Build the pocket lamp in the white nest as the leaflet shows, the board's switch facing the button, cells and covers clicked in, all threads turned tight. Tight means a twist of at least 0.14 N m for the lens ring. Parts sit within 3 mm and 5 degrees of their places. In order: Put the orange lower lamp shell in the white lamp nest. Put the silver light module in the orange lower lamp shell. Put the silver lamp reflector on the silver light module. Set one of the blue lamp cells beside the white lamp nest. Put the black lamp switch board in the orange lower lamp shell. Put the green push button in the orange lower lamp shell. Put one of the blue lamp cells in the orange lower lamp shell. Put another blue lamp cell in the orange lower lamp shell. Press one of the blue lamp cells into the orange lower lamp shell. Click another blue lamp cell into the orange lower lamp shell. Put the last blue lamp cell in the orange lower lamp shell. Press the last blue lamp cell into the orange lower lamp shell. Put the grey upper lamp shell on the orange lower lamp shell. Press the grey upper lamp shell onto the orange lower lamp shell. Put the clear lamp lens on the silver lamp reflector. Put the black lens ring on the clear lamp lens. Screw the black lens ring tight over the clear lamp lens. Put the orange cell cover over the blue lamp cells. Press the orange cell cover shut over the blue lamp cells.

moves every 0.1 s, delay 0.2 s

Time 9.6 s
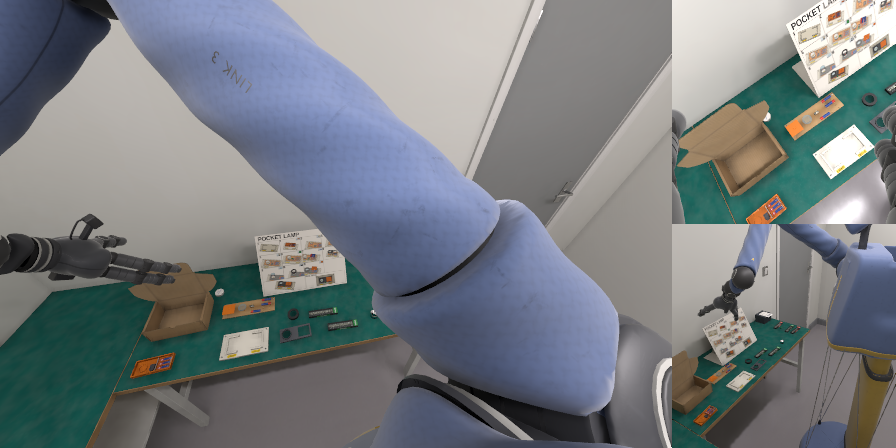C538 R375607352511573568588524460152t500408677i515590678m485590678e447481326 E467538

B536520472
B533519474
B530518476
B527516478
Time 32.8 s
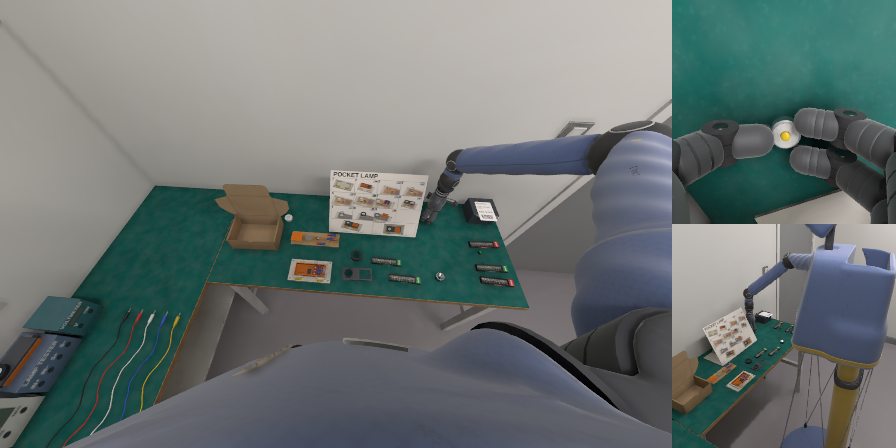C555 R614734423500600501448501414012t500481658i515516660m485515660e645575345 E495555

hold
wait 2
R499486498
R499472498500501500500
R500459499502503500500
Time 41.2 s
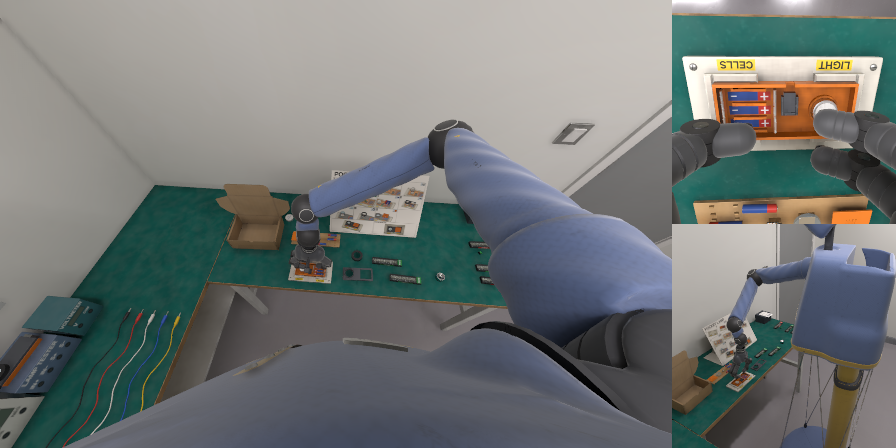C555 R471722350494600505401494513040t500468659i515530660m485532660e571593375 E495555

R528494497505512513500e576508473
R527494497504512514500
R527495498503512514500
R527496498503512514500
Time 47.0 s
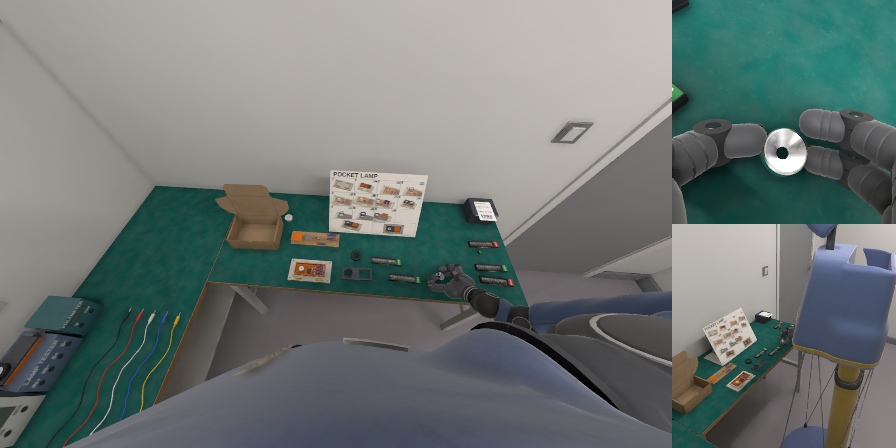C555 R606733345482571569587479544024t500476658i515520659m485525660e687584273 E495555

R458478502499496499500
R447484503499494500500e494510516
R441490503499493501500
R439494503499492503500
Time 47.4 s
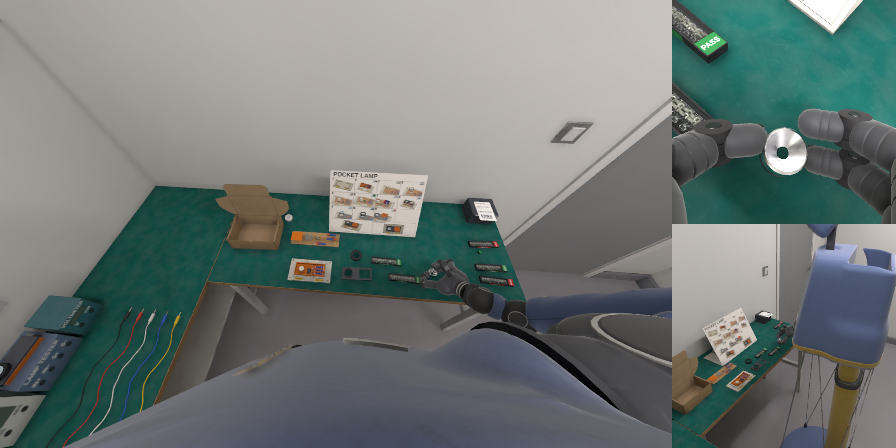C555 R593723346480571567585479547023t500477658i515519659m485525660e687582273 E495555

R440497502499490504500
R439497502498488505500e488516523
R439498503497488506500e487514526
R440499503497488506500e485514527
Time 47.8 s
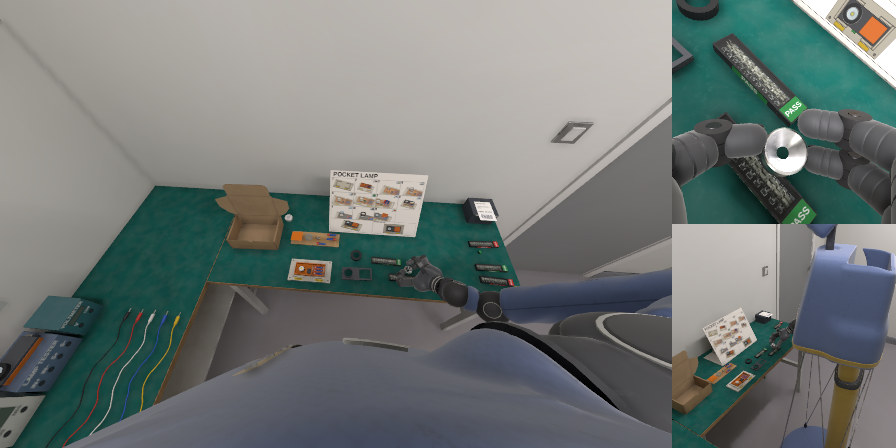C555 R566721347468571562579483559023t500477658i515519659m485525660e682591283 E495555

R440499503497487506500e483514528
R440499503497487505500e481515530
R440498503497488503500e478516533
R439498503497489502500e474516537
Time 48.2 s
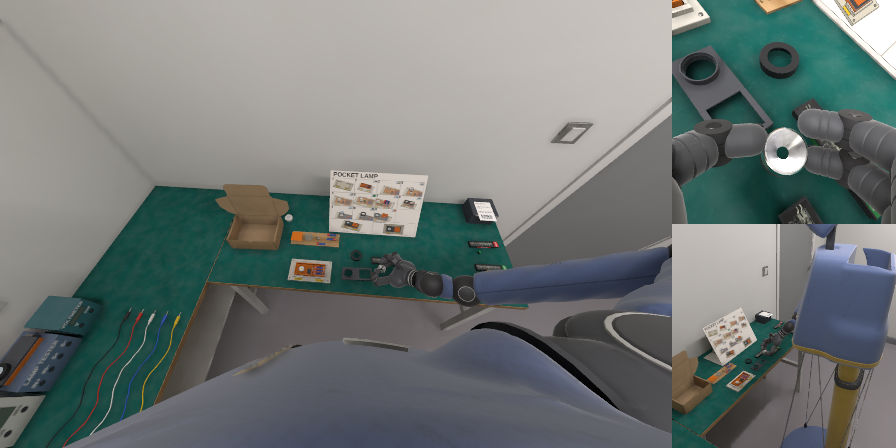C555 R539722348452570552568492573023t500477658i515519659m485525660e675600295 E495555

R439498504498489500500e469517539
R439498503499490498500e466519538
R438498502501492497500e461521539
R439498502503493497500e457522537
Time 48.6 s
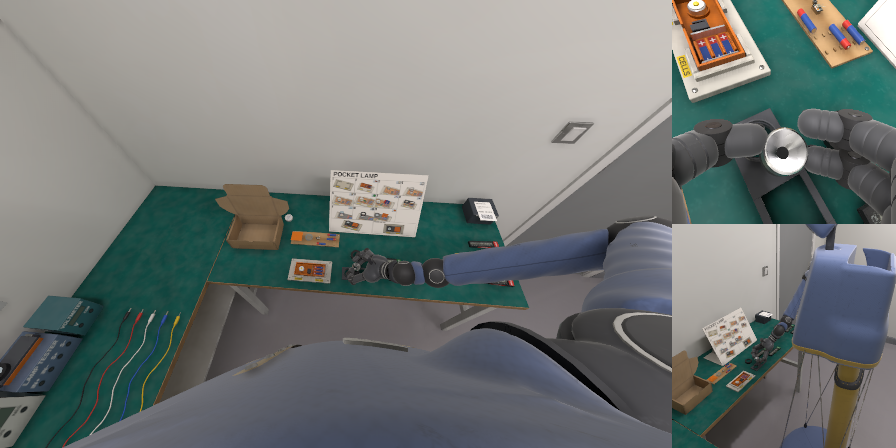C555 R511721350443571541554496584023t500477658i515519659m485525660e662608311 E495555

R438499502505494496500e453524535
R439500502506495496500e451526531
R440499501506496496500e450525527
R445499501505497497500e454522521
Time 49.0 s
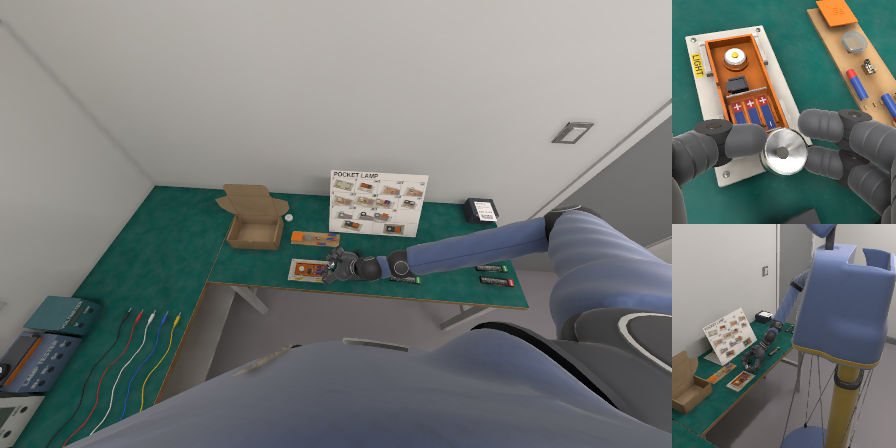C555 R484721351442572539545488588023t500477658i515519659m485525660e643619328 E495555

R453501501504497499500e460518516
R464505500503498500500e469514511
R476507500502499500500
R487504500i500499500m500493498
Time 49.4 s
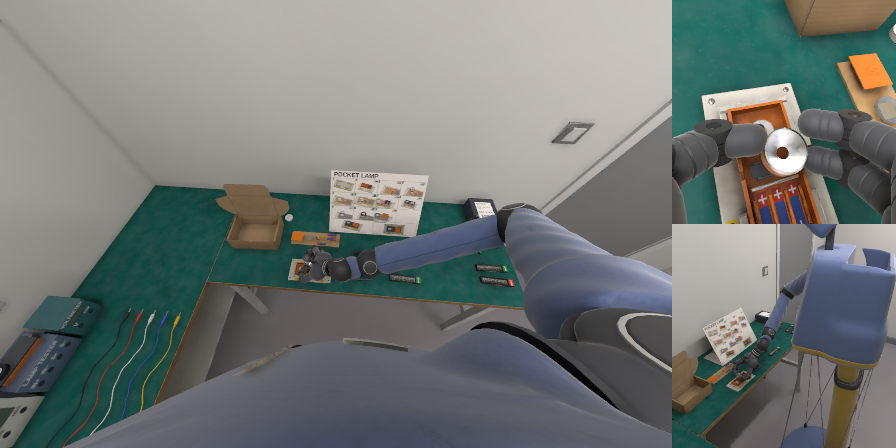C555 R462722352443571541540481590023t500477658i515519659m485525660e622629338 E495555

hold
hold
hold
R498500496501500499500
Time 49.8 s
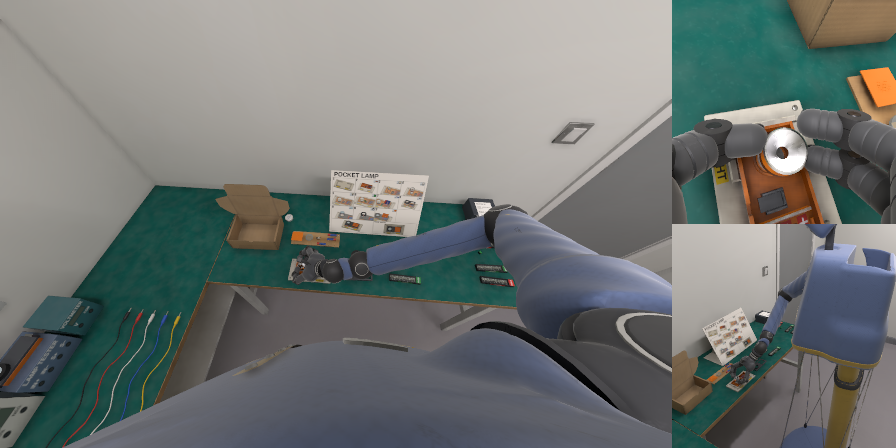C555 R457724352442570542540480590023t500477659i515518658m485525661e616633340 E495555

R497501495502501498500
R498503496502501499500
R499505498
R499506499
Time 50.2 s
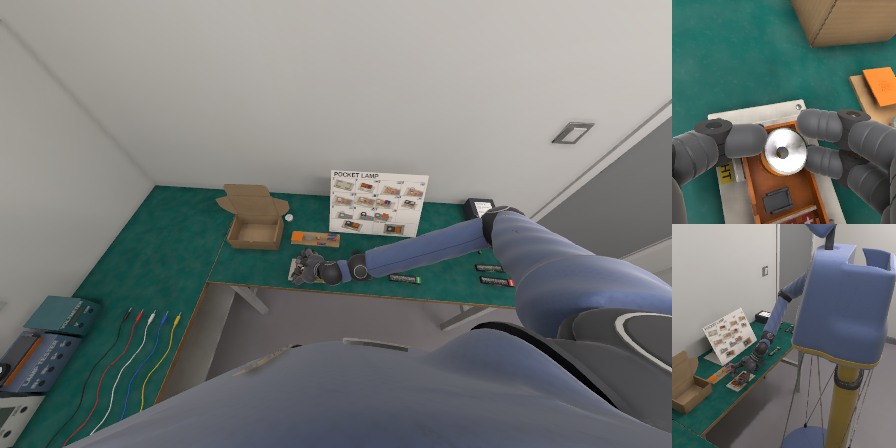C555 R457725351444571543540478589022t500477659i515518658m485525661e614634339 E495555

R499506499
R500504499
R500502499t500503499m500494498
R499501499t500501499m500498499
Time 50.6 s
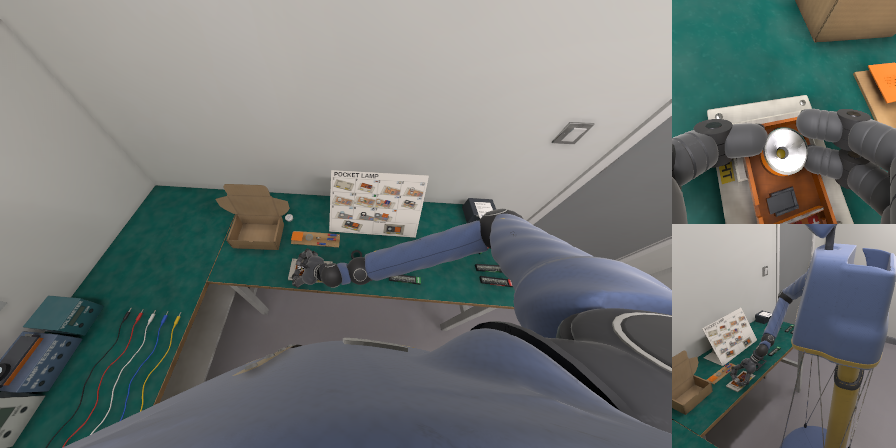C555 R457728351444570543540477589022t500477659i515518658m485525661e614636338 E495555

Rt500499500i500501500m500501500e499498503
Rt500497500i500502500m500502500
Rt500496500i500504500m500503500
Rt500495500i500505500m500505500
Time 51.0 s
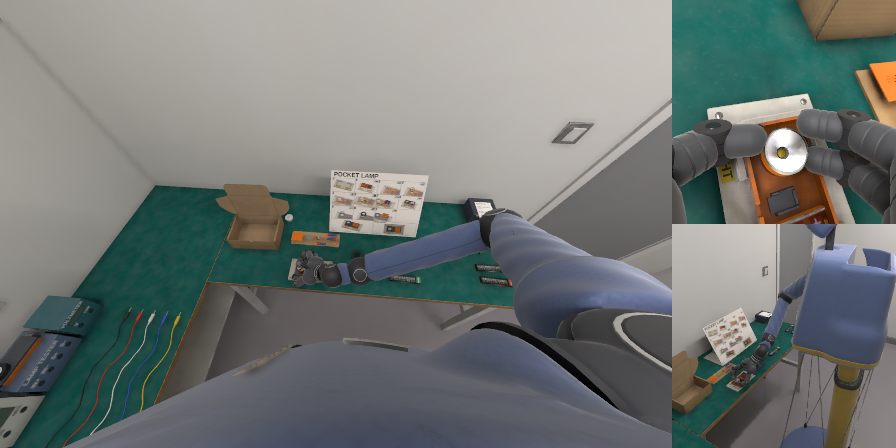C555 R457728351444570543540477589024t500476658i515518658m485526660e614635339 E495555

Rt500493501i500509501m500507500
Rt500492501
Rt500493502m500506500
Rt500493502i500503501m500504501
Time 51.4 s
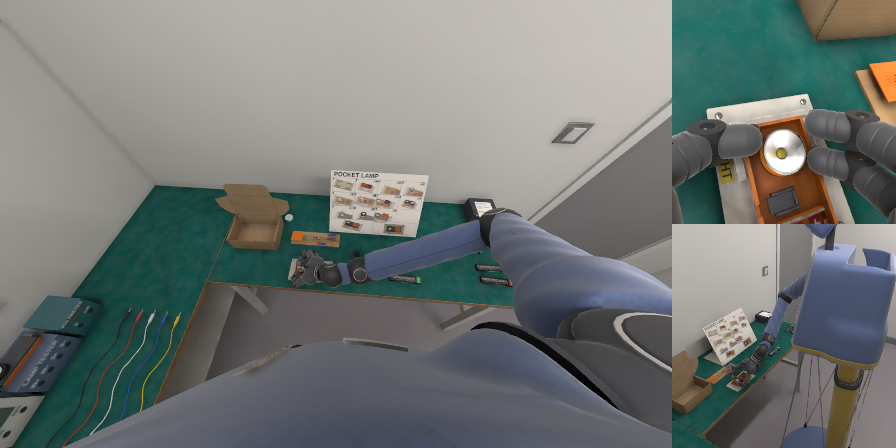C555 R457728351444570543540477589033t500472657i515525659m485530660e613635339 E495555

hold
Rt500494503m500497500
Rt500494503m500496500
Rt500494504m500496500
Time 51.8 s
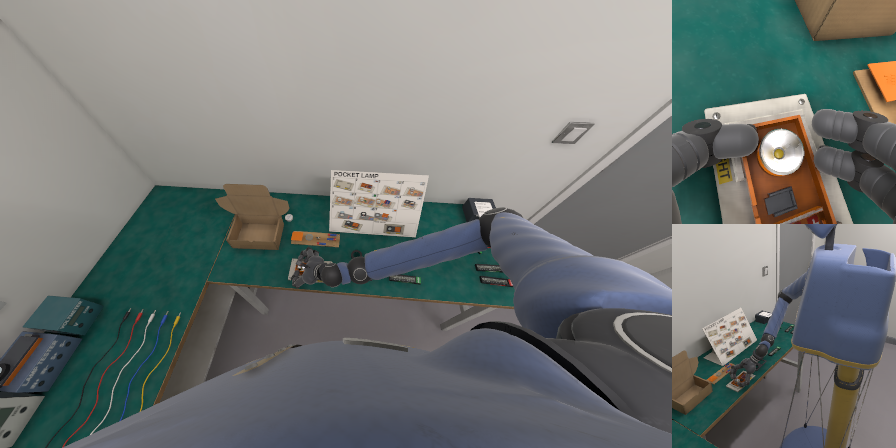C555 R457728351444570543540477589039t500470657i515529660m485533660e614635339 E495555

hold
R499499497t500500503i500496500m500500499
R498491497t500510501i500488500m500500499
R499480498502499498500t500511500i500488500
R502474503507491491500t500510499i500495500e501476518
R504474508512481484500t500503500i500499500e495462531
